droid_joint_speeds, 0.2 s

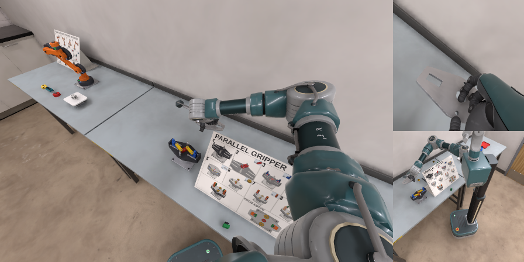R joints 85 48 -107 98 -132 82 -66, 577 -256 957, -1 1 -100, 60 -80 -1, 15, tips 18 26 107, 20 67 108, 7 45 63, -10 43 56, -22 42 51. Torso joints 796. Base. Camera 127 -32 1513, 60 -23 -76, -36 -93 0

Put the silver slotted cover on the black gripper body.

[-0.09, -0.46, 0.08, 0.17, 0.04, 0.43, 0.46, 1.00, 0.000, 0.000, 0.000, 0.000, 0.000, 0.000, 0.000, 0.000, 0.000, 0.000, 0.000, 0.000, 0.000, 0.000, 0.000, 0.001, 0.000, 0.000, 0.00]
